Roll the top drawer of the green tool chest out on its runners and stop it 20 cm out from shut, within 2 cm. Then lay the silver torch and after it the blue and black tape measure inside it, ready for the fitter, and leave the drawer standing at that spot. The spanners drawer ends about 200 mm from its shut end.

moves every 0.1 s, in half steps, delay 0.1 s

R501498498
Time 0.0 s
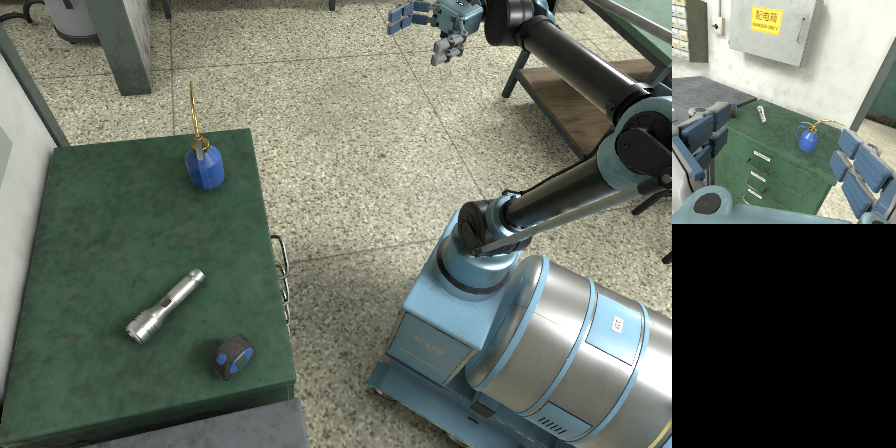C554 R546615446421510440439501580120

R499506492503498500500
R492516482511496499500
R482532469520492499500
R473544455527488497500
R466554447532486496500
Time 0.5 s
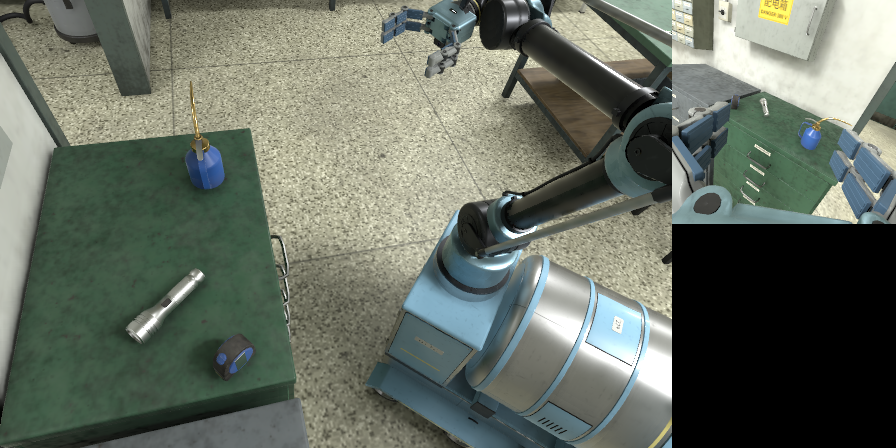C554 R542621439425519437435492575120

R465558443535486496500
R463560442536486494500
R463558442536486494500
R461560441537486497500
R463560439537486497500
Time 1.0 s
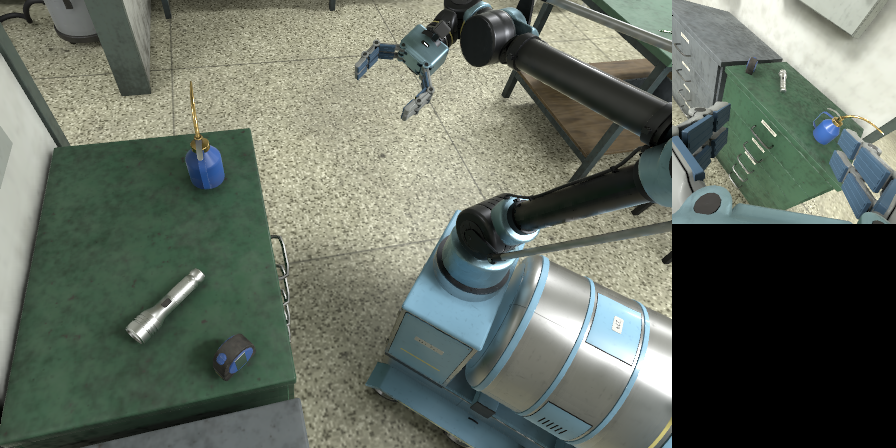C554 R531638424435542437424473560120

R461562438535486496500
R458564438532486496500
R457566439532488496460
R459566441532488496460
R460568442534488497460
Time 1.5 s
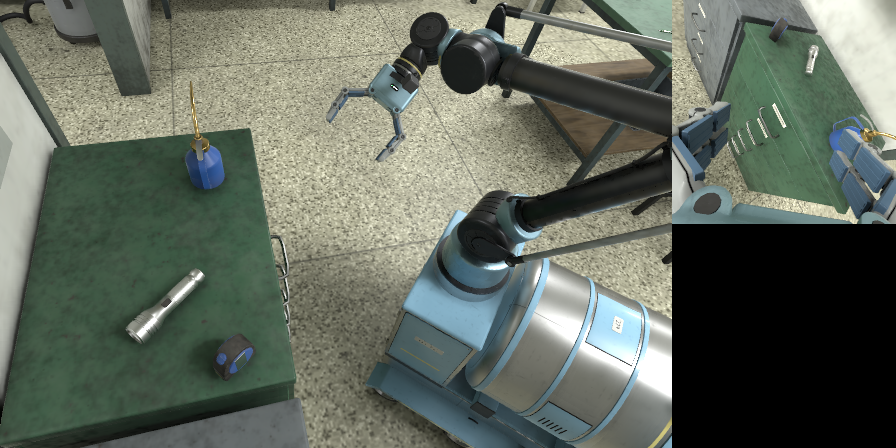C554 R519656408445563444416461539120

R458568445534486497500
R459570446534486497500
R461568450535486496500
R461566456537486497460
R464564462537484497460
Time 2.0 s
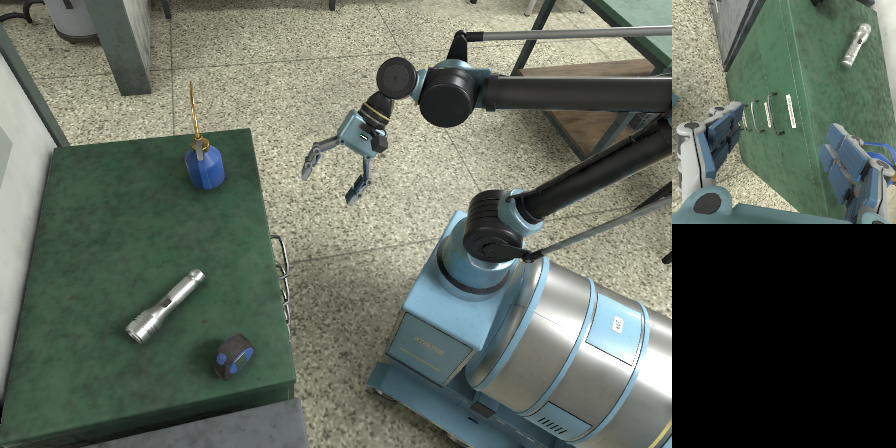C554 R508676396454580461411456513080

R468562467535484496460
R469558471535484496465
R473556477535486496500
R477550483534486497500
R482542487528488498500
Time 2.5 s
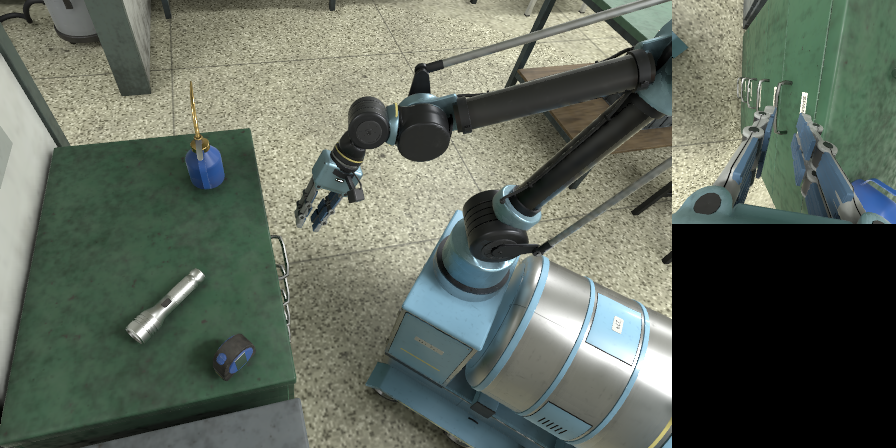C554 R500692389461591483410459486028

R488530492521490497500
R495518496513494498500
R498506499
R501500498
R501498498500500500500
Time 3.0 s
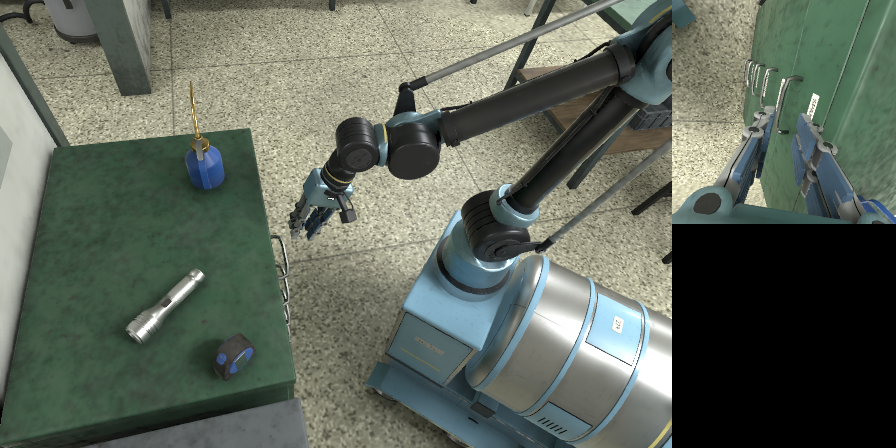C554 R498697389463592491410462478028

hold
R500502497
R494520498
R489542498
R482564500501498498500
R477574499
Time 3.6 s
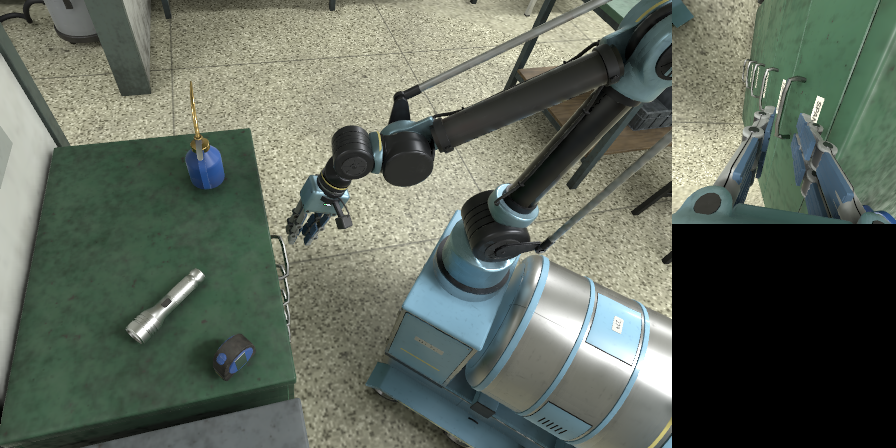C554 R495706389463593491410462477028

R479568497
R483556496
R485548495
R485544495
R485538495
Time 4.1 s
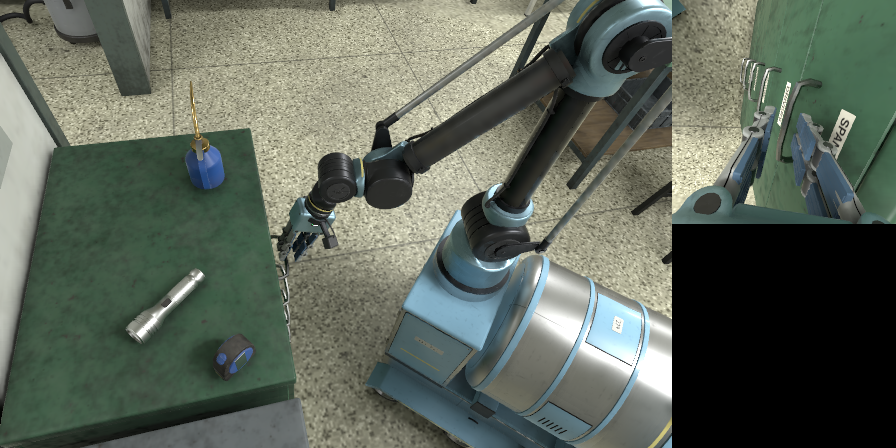C554 R490722388464593491410462477028

R487530497500500500472
R493514496
R495502496
hold
hold
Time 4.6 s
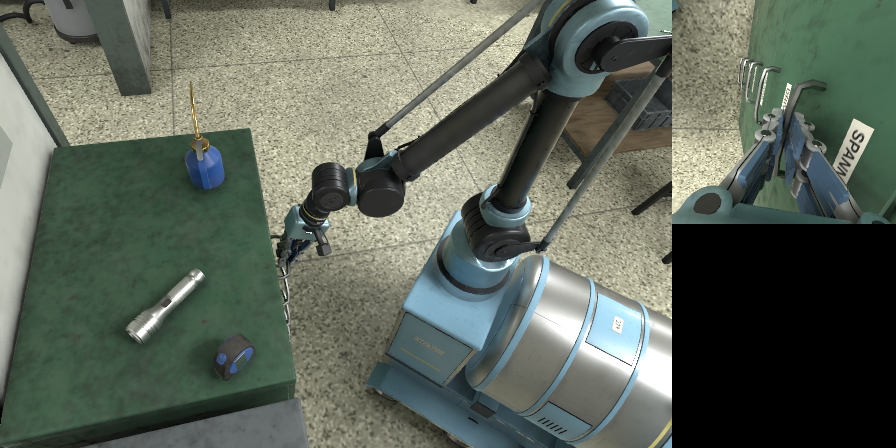C554 R488726388463593491410462477010

hold
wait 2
R516498500
R534498506
R555498513
R568498516
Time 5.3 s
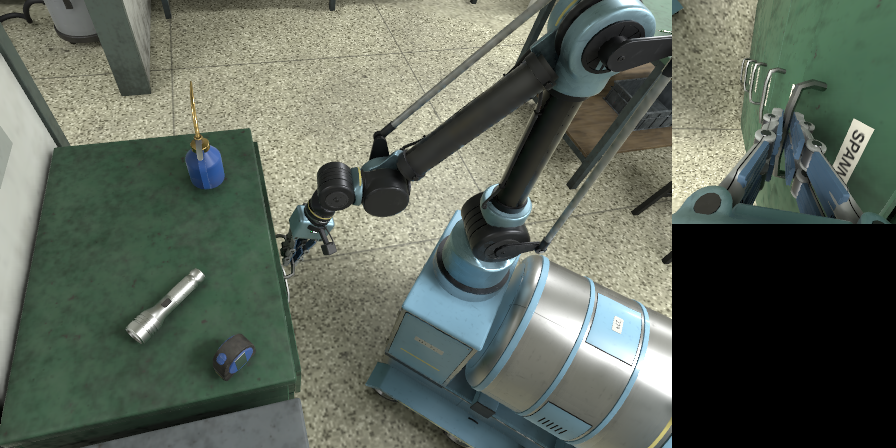C554 R493726389463593491410462477010

R578496520
R585496521
R587496522
R587496522
R585496523
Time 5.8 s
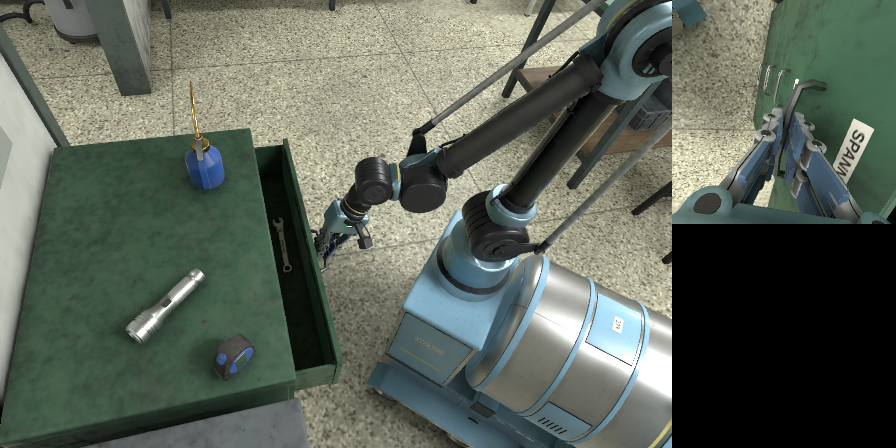C554 R515726394463593490410462477010

R583496524
R577496521
R565494519
R552494516
R535494512
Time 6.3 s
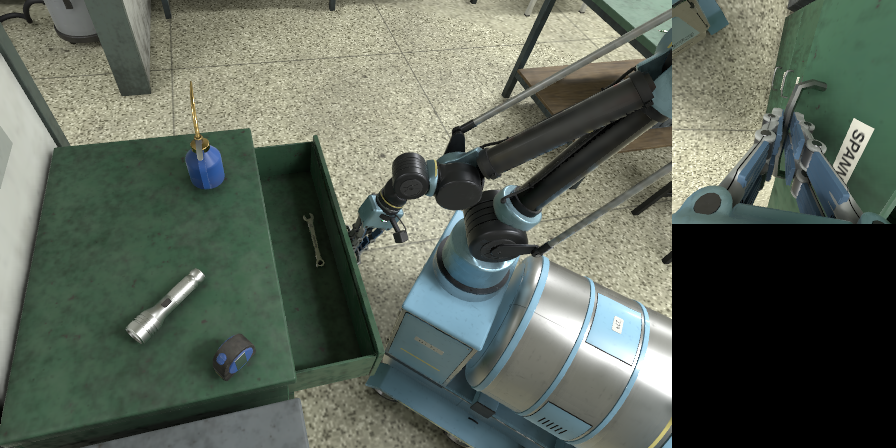C554 R533726399463593490410462478010

R521494510
R512494508503500500512
R506494505
R505494504
hold
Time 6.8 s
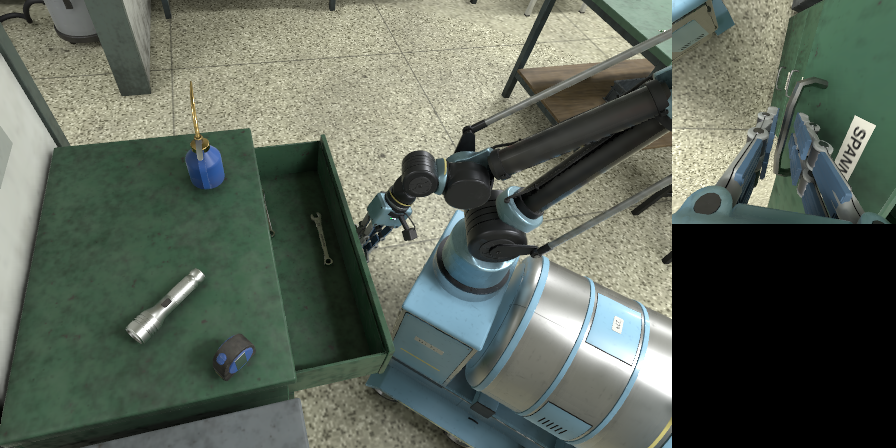C554 R536726400464593491410462477023

hold
hold
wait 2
R504494495
R504492495
hold
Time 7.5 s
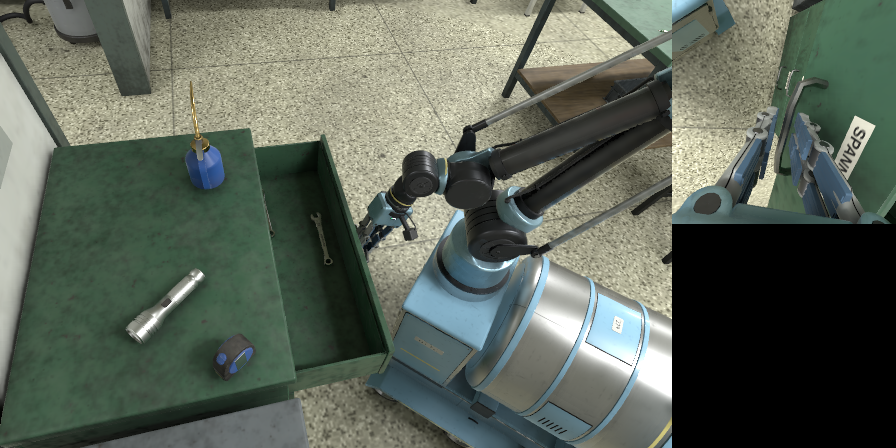C554 R536725400464593491410463477022

hold
R510478501
R517458502
R527438502497504500500
R529426504494508500526
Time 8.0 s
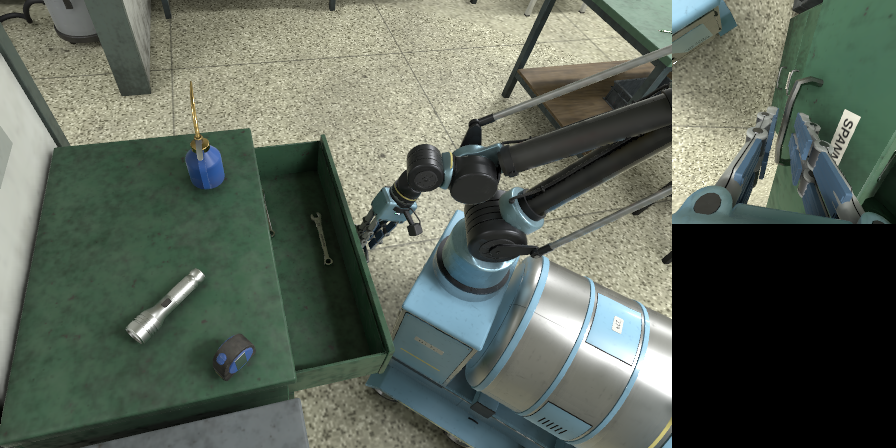C554 R539718401464593491410463478023

R526412501493512499500
R520398496491516498500
R503392484490518497500
R481396473487520497500
R455412461485520495500
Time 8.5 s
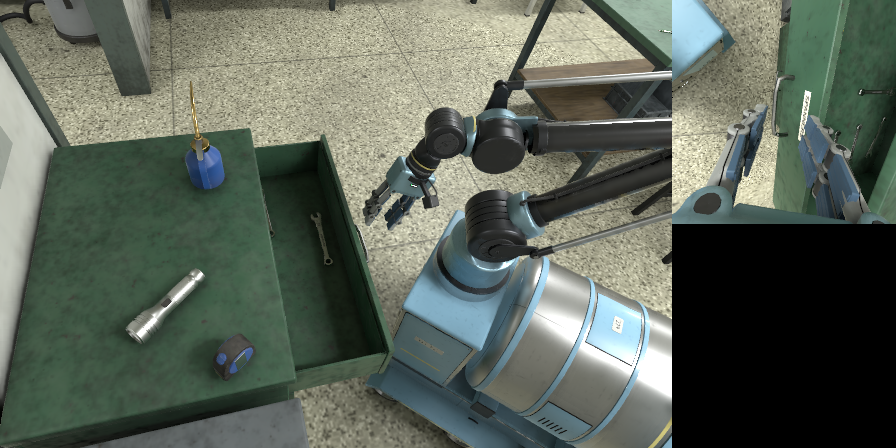C554 R541693398465593488407464495049

R435428452487520497500
R419446447488518495500
R410462442490518497500
R406474440490516497500
R406480440489514498500
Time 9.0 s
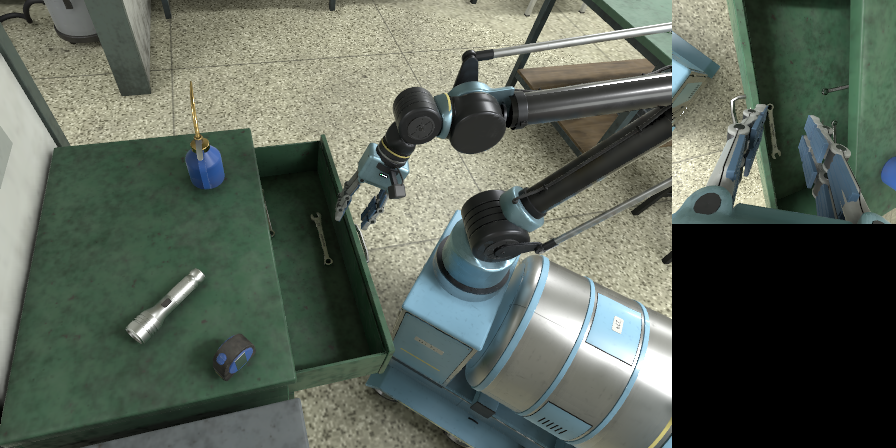C554 R520680385467593485406469514049

R403482441489514498500
R403484441491514498500
R403484441491514498500
R406482440490514497500
R406482440490512497500
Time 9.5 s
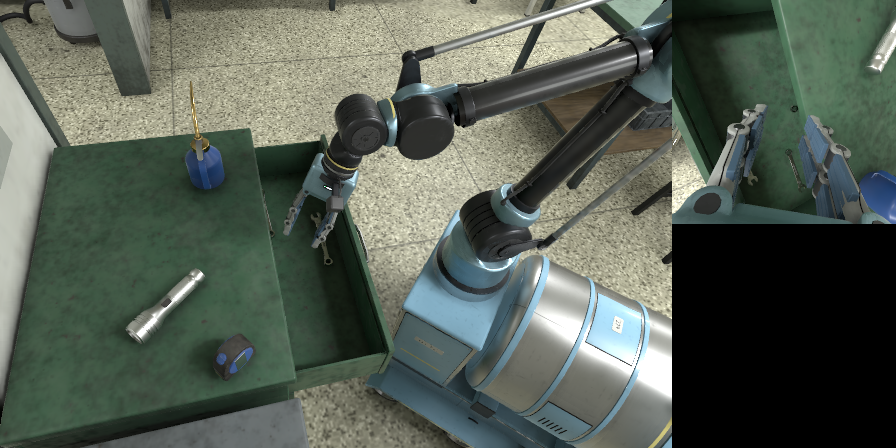C554 R494676371468593481408474529048

R405484442490512497500
R405484442491514498500
R405484442491514498500
R405482442491514495500
R405482442491514495500
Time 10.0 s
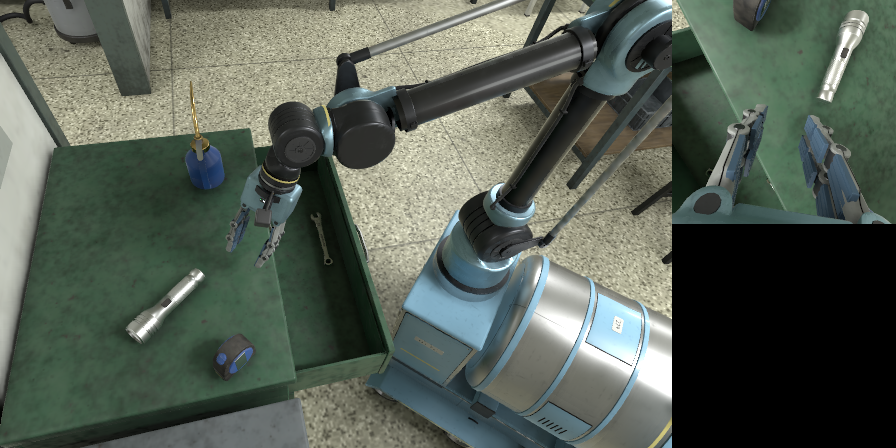C554 R469671356469593478411480542048

R408484445491514498500
R417486450491512498500
R435488460494510498500
R455490469496506499500
R476494482
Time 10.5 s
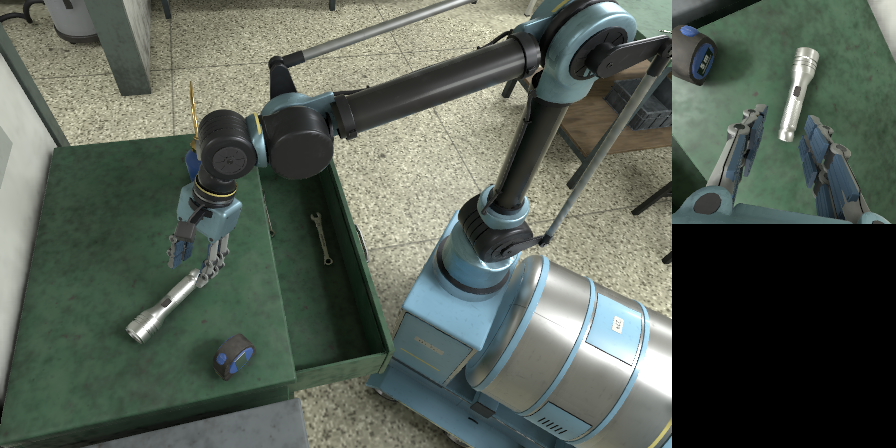C554 R449668345470592476415486551049

hold
hold
hold
hold
hold
R501500498
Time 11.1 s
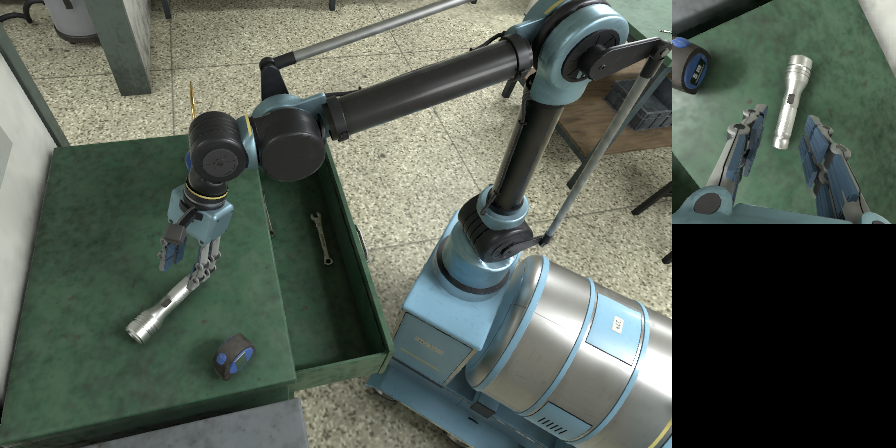C554 R448668344470592475415486551048

hold
hold
R501500498
R496512499500502500500
R487528500
R481544497
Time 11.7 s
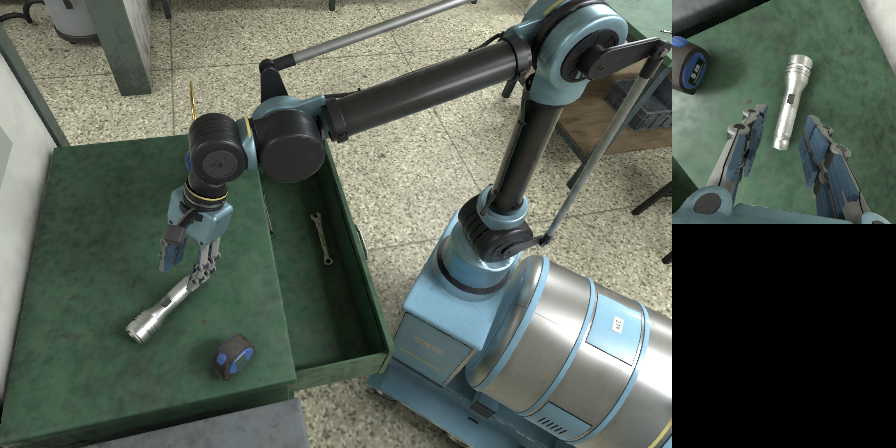C554 R447671344469592476416486552048

R478552495500502500500
R479552490
R482548490
R487540491
R491528492
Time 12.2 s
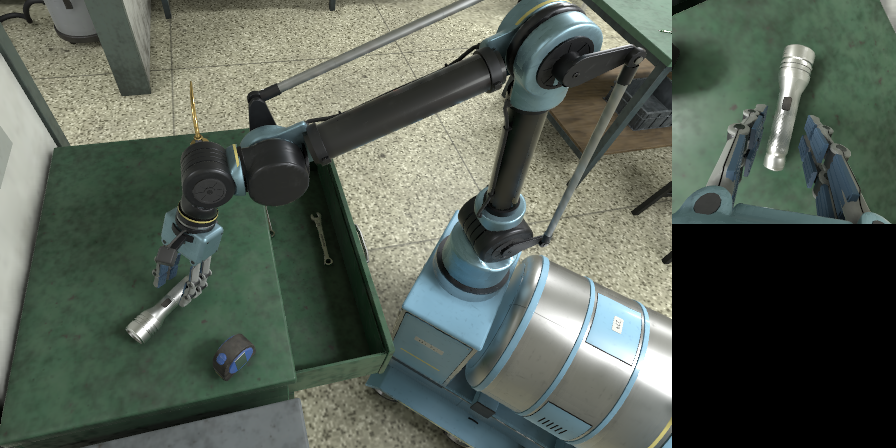C554 R442684342469592476416486553049

R495516493
R498508496
hold
hold
R501500498500500500460
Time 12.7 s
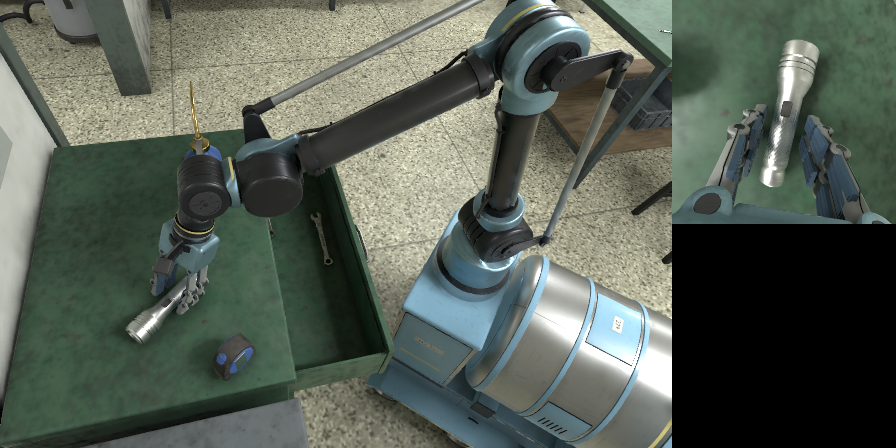C554 R440687342470592476416486553048

R501502498500500500460
R501502498499500502460
R500500497500500503464
hold
hold
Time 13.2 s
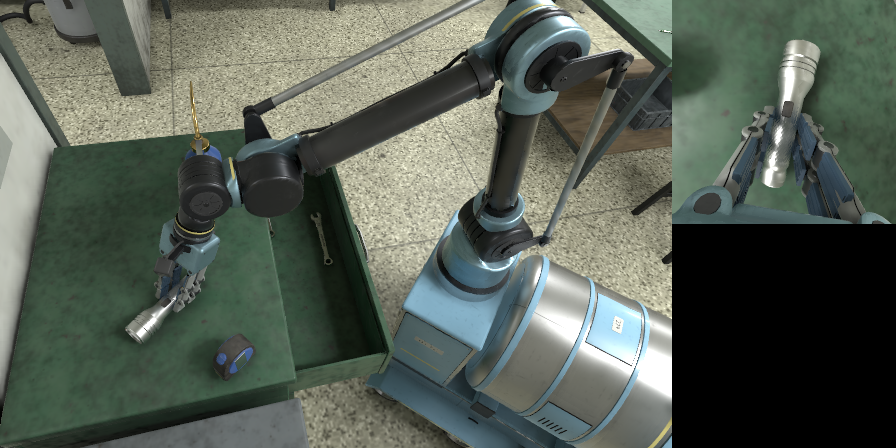C554 R440688341469592476416486553029

R501500498500500500500
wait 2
R504480501500498500500
R512460508500494500500
R533442520500486500500
R554436536501480498500
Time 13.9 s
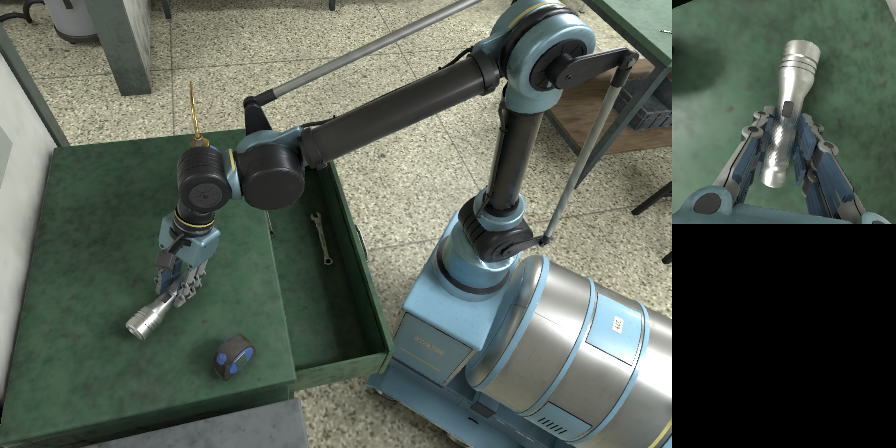C554 R443681344471592474414487548029

R573450550502478501500
R587472559500480500500
R593490564500482500500
R593500564501484498500
R594506562501486498500
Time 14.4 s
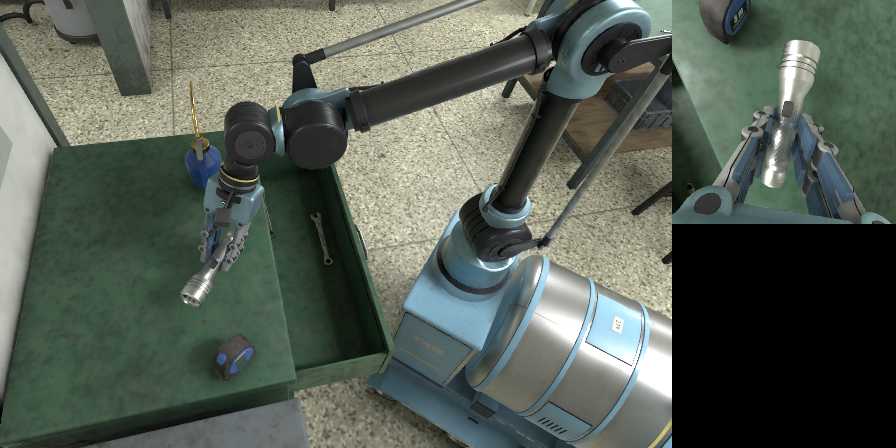C554 R465675359476592470406486532029

R591512563501486498500
R591516563500488500500
R593518561500488500500
R593522561501486498500
R590528558501484498500
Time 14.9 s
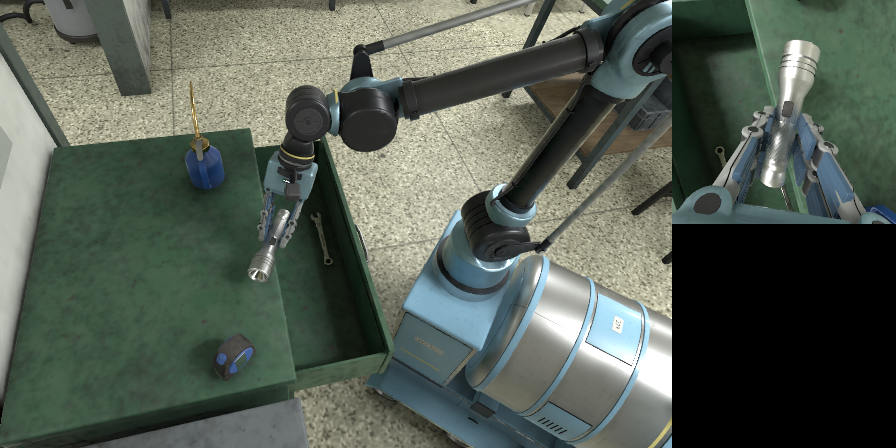C554 R490680376480592467403486520029

R580538551500482500500
R568544540500482500500
R543542524501484498500
R520534507501486498500
R506518500
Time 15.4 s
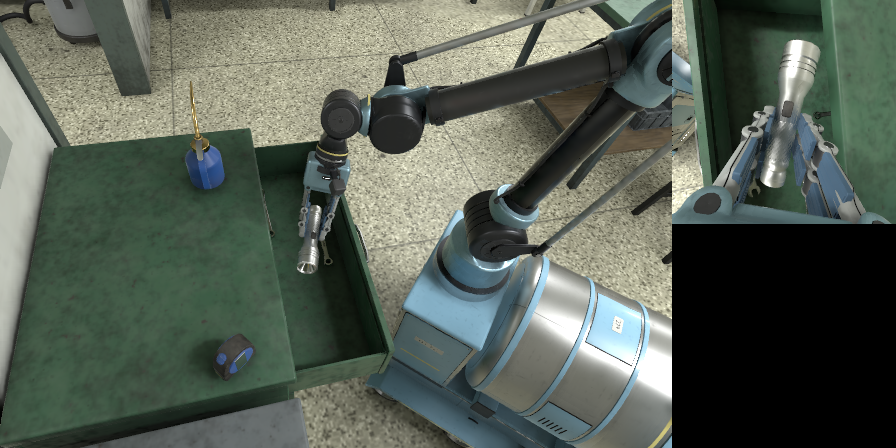C554 R504691384485592464401486505029

hold
hold
R500516494499500502500
R498540490
R495568485
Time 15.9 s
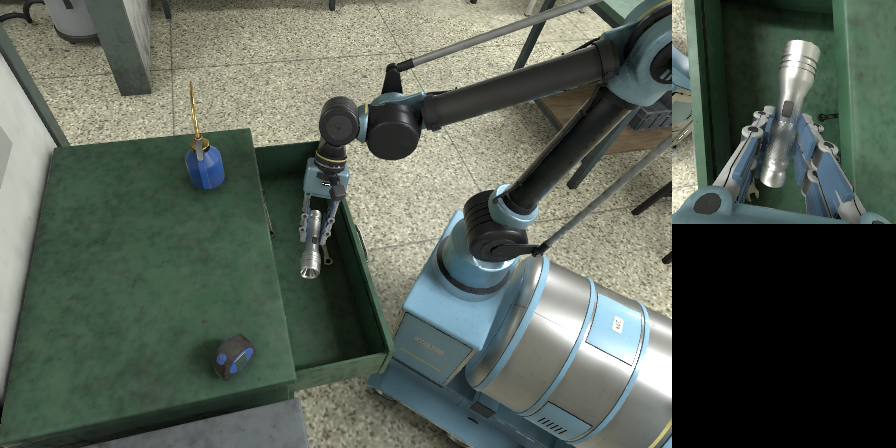C554 R504696383485592463401486504029

R493586481
R491594479
R493592481
R496578483
R498560487
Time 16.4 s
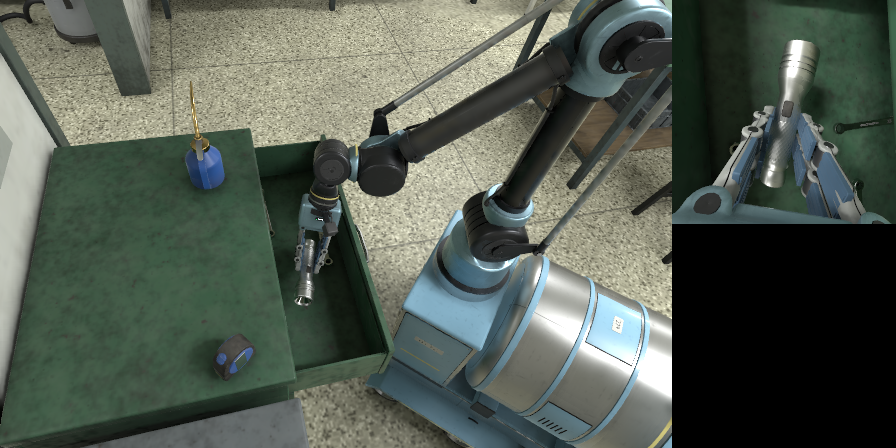C554 R501721379485592463401486504029

R498544490
R498534493
R500520494
R501510496500500500516
hold
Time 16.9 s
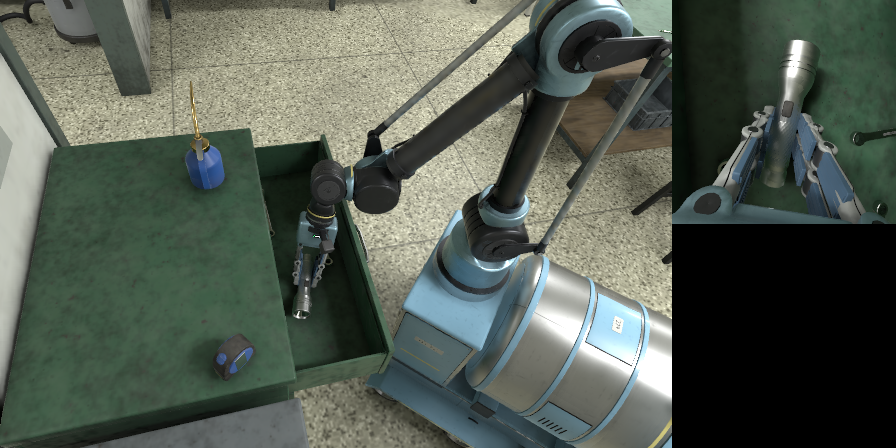C554 R501729377485592463401486504029

hold
R501500498
hold
hold
R503480503
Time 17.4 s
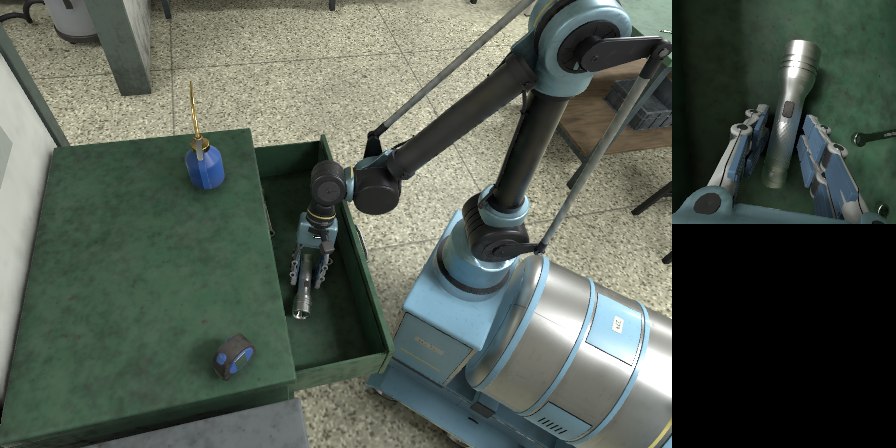C554 R501729377485592463401486504044

R503460505
R506444508
R505438510
R503430505498506499500
R501422498497512497500
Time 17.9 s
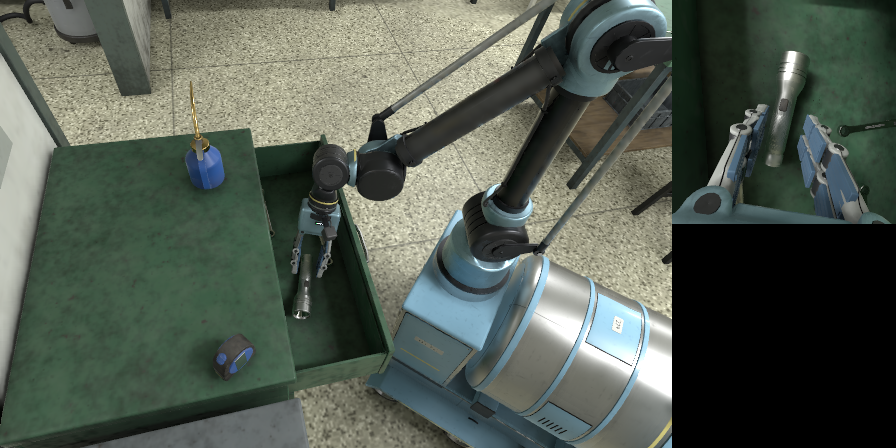C554 R502716379486592463401487506045

R498408487497516497500
R494398476497518497500
R487396463497522497500
R482402450497522497513
R475412437495522496500
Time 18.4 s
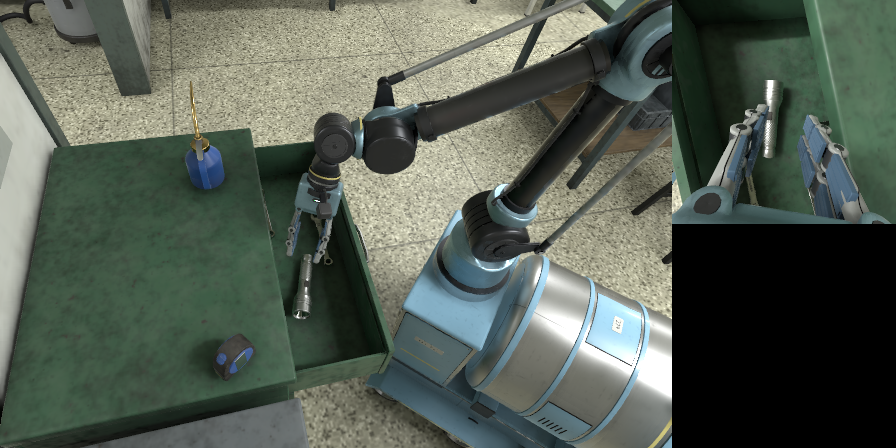C554 R499691372483592464403490523048

R472420426495522496500
R467432416495520496500
R465442409495520496500
R462452404495518496500
R461458401496518499500
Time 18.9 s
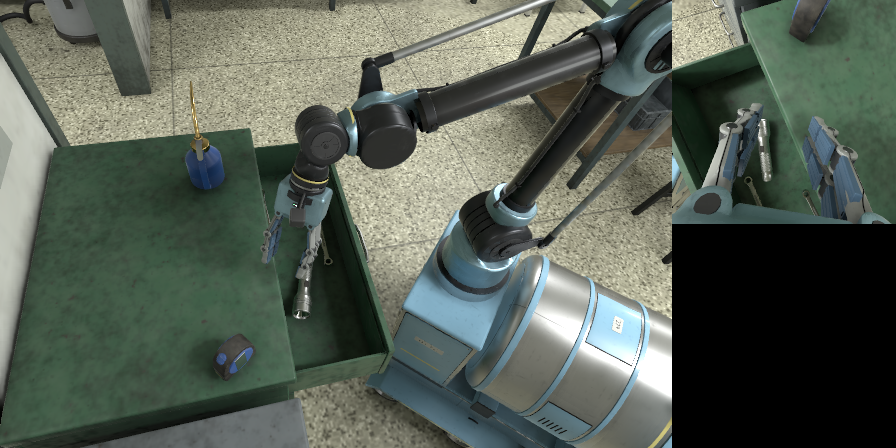C554 R490674351480592466409495541058

R460460400496518499500
R463462399495518496500
R465466406495516496500
R468468414496514499500
R477474435496510499500
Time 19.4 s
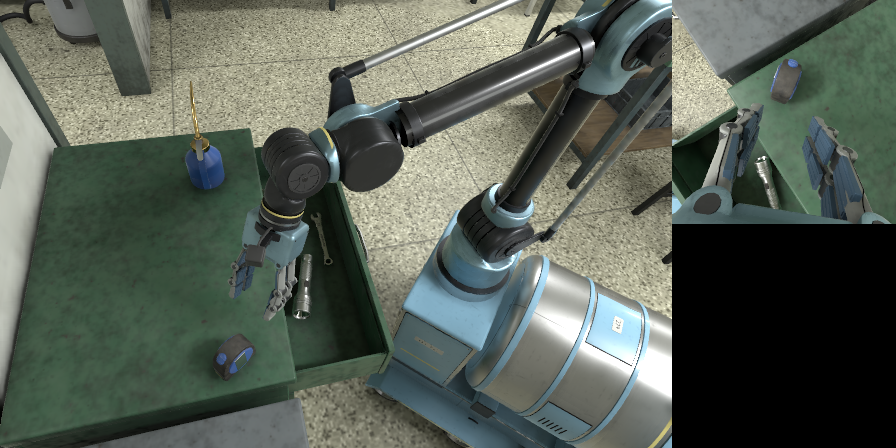C554 R480665327478592467416499554058

R485484456497508500500
R493492478
hold
hold
R501498498
R500500497
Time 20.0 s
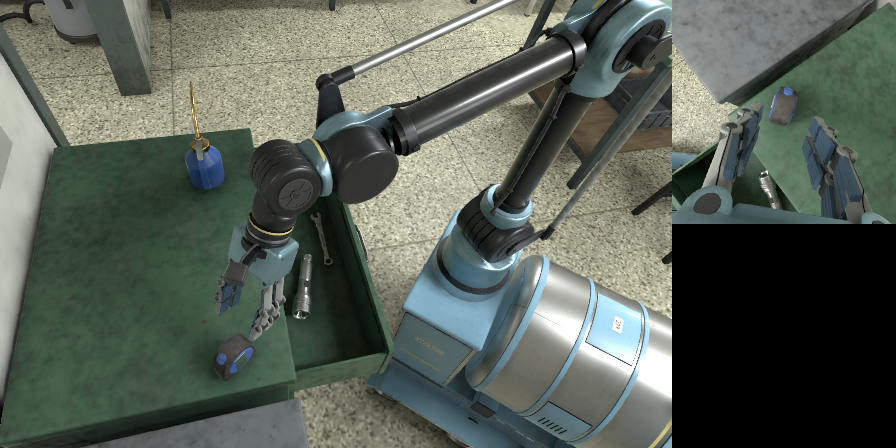C554 R477663321476591467418499557058

R498516490500504500500
R494534482500506500500
R488554474500510500500
R485566471500512497500
R485564471501508498500
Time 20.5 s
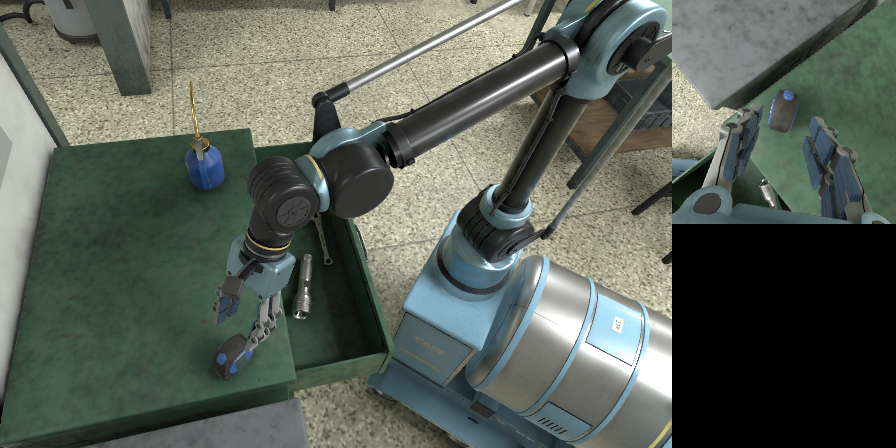C554 R475672317475591468421500562058

R487556475500504500500
R490544481
R492534488
R497520492
R500510494
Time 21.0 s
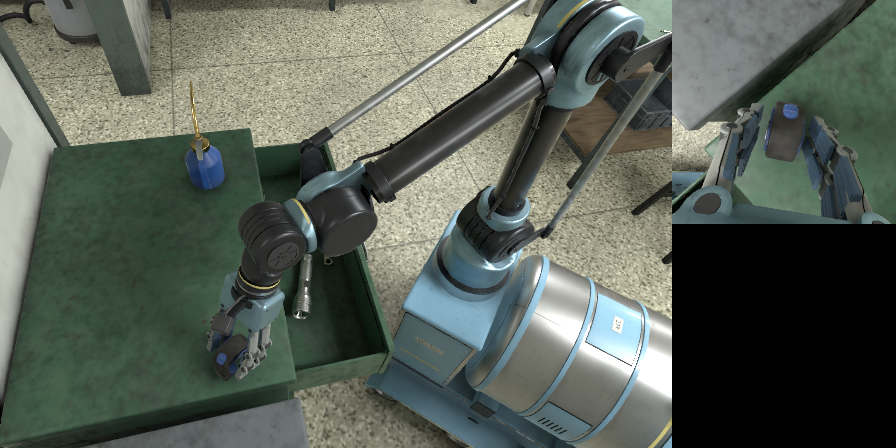C554 R471685312474591469423500564058

hold
hold
R501498498500500500460
R501498498500500500460
R501500498500500500460
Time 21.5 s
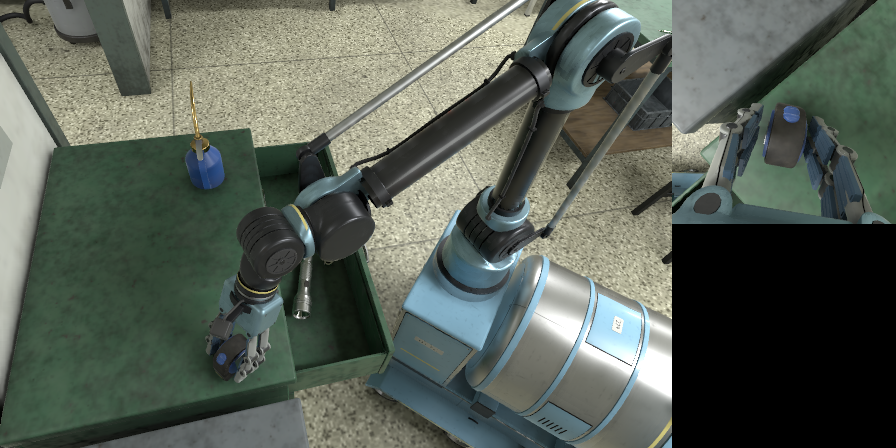C554 R471686312474591469423500564047

R501500498500500500463
hold
hold
R504480501
R508458507
R520434517
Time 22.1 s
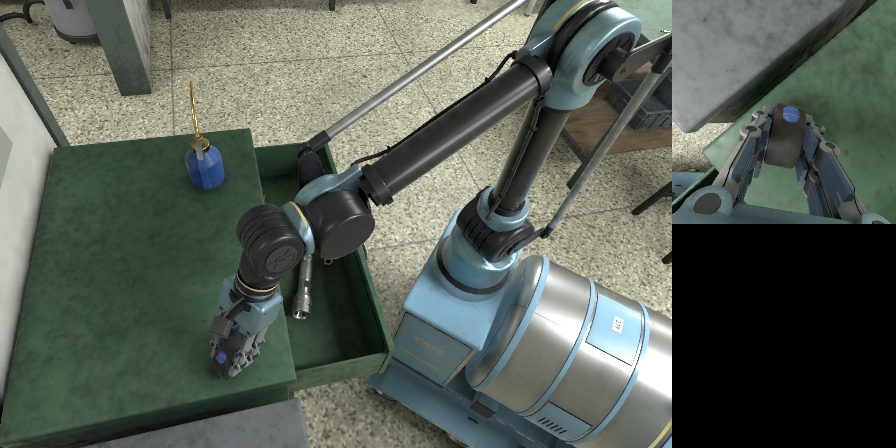C554 R472682313475592469423501564032

R533424526
R555434540
R573458550
R584490556
R585516555
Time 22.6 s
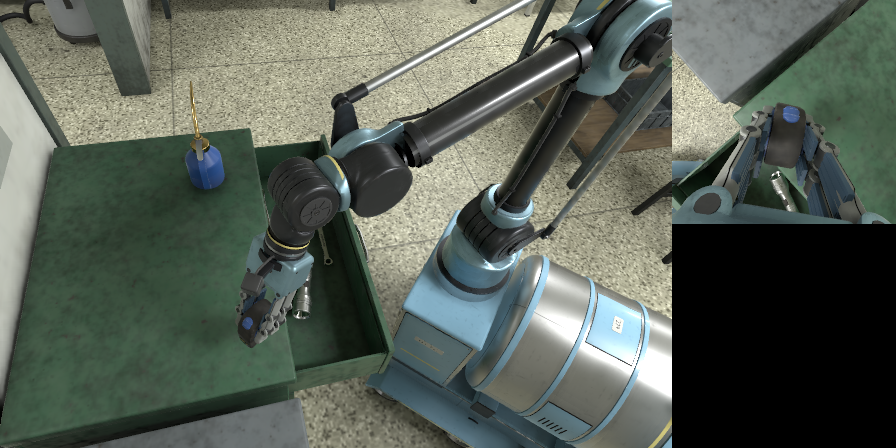C554 R487669324474591468423500564032

R585534552
R583544550
R582548552
R580550551
R574548545
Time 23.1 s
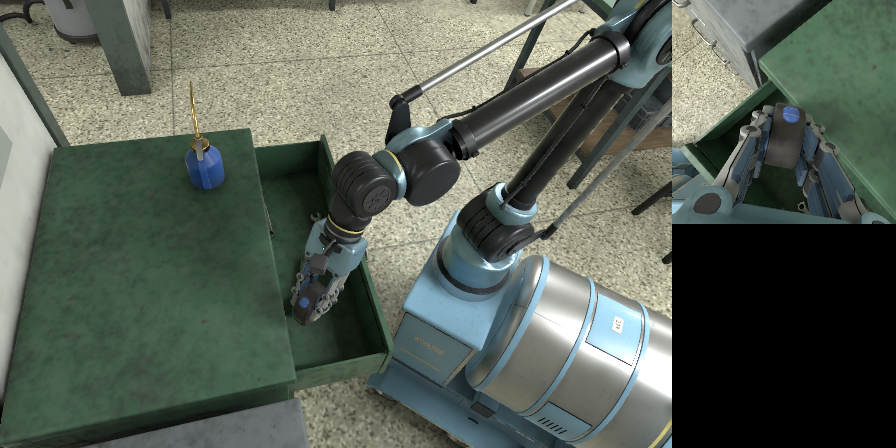C554 R508682338474591468423501564032

R565542540
R550530530
R536518520
R519508508
hold
